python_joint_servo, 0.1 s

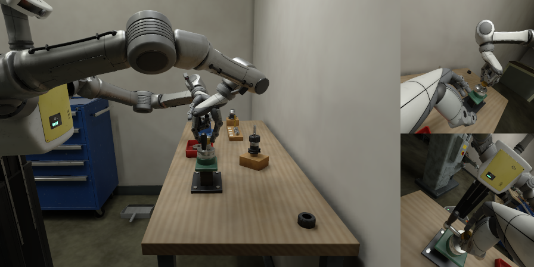R joints 101 33 -113 58 -34 100 36, 605 -86 161, -1 -2 -100, -100 6 1, 11, tips 16 32 133, 18 70 134, 7 48 68, -11 47 60. L joints 44 51 -34 88 -64 62 -172, 591 106 190, -46 -67 -58, -83 56 0, 47, tips 13 -19 134, 26 -82 135, 6 -83 135, -11 -43 71. Torso joints 711. Camera 523 -889 413, 7 96 -28, 100 -9 -3
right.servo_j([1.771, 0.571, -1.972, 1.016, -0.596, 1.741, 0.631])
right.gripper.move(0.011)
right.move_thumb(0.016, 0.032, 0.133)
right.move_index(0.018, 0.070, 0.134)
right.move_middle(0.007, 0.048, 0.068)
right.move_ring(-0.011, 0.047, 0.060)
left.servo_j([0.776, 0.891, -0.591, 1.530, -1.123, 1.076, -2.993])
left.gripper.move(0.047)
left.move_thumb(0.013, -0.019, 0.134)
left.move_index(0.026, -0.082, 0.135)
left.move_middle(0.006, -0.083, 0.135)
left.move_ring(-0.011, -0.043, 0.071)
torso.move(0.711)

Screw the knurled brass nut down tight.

right.servo_j([1.798, 0.580, -1.959, 1.020, -0.586, 1.765, 0.638])
right.gripper.move(0.009)
right.move_thumb(0.016, 0.032, 0.132)
right.move_index(0.018, 0.071, 0.134)
left.servo_j([0.775, 0.892, -0.590, 1.532, -1.123, 1.075, -2.993])
left.move_thumb(0.014, -0.019, 0.134)
left.move_index(0.025, -0.082, 0.135)
